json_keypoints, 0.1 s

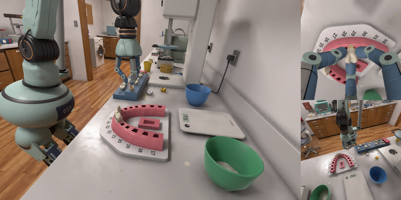R 428 -121 143, 7 -2 -100, 100 2 7, 16, tips 0 -15 146, 14 8 146, -14 8 146. Base. Camera 557 -659 326, -8 90 -43, 99 12 7
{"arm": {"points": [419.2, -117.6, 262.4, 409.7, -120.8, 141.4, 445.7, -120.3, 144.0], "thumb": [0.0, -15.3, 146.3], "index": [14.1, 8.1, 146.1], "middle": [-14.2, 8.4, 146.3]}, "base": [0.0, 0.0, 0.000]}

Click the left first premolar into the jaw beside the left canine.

{"arm": {"points": [424.4, -181.7, 261.4, 422.0, -185.9, 141.0, 443.3, -182.8, 142.4], "thumb": [0.0, 0.5, 137.6], "index": [-4.7, -3.7, 134.3], "middle": [4.7, -3.5, 134.4]}}
